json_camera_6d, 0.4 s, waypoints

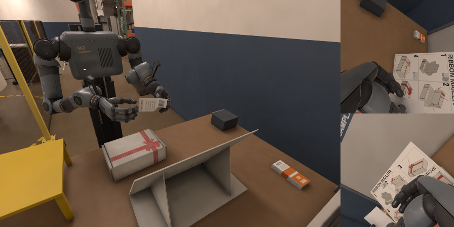R -149 -31 635, 95 -10 29, 28 66 -70, 28, tips 17 24 124, 25 68 125, 6 68 124, -15 69 121. L -30 -39 680, 10 65 -76, -64 -54 -54, 13, tips 17 -32 122, 25 -62 124, 6 -63 124, -14 -63 121. Base. Camera 563, 2 -87 -50
{"right": {"position": [-0.149, -0.031, 0.635], "rotation": [0.119, -0.748, -0.653, 0.278, 0.656, -0.701], "gripper": 0.028, "thumb": [0.017, 0.024, 0.124], "index": [0.025, 0.068, 0.125], "middle": [0.006, 0.068, 0.124], "ring": [-0.015, 0.069, 0.121]}, "left": {"position": [-0.030, -0.039, 0.680], "rotation": [0.758, -0.540, -0.365, -0.645, -0.538, -0.543], "gripper": 0.013, "thumb": [0.017, -0.032, 0.122], "index": [0.025, -0.062, 0.124], "middle": [0.006, -0.063, 0.124], "ring": [-0.014, -0.063, 0.121]}, "base": [0.000, 0.000, 0.000]}

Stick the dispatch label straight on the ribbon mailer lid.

{"right": {"position": [-0.123, -0.033, 0.642], "rotation": [0.120, -0.729, -0.674, 0.277, 0.677, -0.682], "gripper": 0.013, "thumb": [0.017, 0.032, 0.124], "index": [0.025, 0.060, 0.125], "middle": [0.006, 0.060, 0.124], "ring": [-0.014, 0.060, 0.121]}, "left": {"position": [-0.030, -0.039, 0.680], "rotation": [0.758, -0.540, -0.366, -0.645, -0.538, -0.543], "gripper": 0.003, "thumb": [0.018, -0.041, 0.120], "index": [0.025, -0.057, 0.123], "middle": [0.006, -0.060, 0.123], "ring": [-0.014, -0.063, 0.121]}, "base": [0.000, 0.000, 0.000]}
